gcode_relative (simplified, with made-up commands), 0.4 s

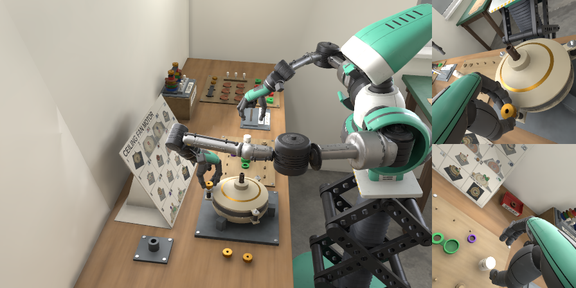R 443 -208 150, 0 1 -100, 100 1 0, 51, tips 15 14 124, 23 80 125, 6 80 125, -10 40 66, -22 39 60. L 567 182 106, -1 0 -100, 75 66 -1, 19, tips 16 -27 124, 24 -62 125, 7 -61 124, -11 -43 55, -22 -42 51. Base. Camera 455 1283 926, 7 -85 -52, -99 -10 3

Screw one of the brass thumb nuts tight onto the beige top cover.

T1 G91 G1 X0.0 Y0.0 Z0.0 A0.0 B0.0 C0.0 S51.2
T2 G91 G1 X-0.3 Y0.1 Z-3.8 A-0.2 B-0.1 C15.9 S23.7
T2 M100 (thumb) 0.5 20.0 5.1
T2 M100 (index) 1.0 -11.1 3.7
T2 M100 (middle) 0.1 -5.4 2.7
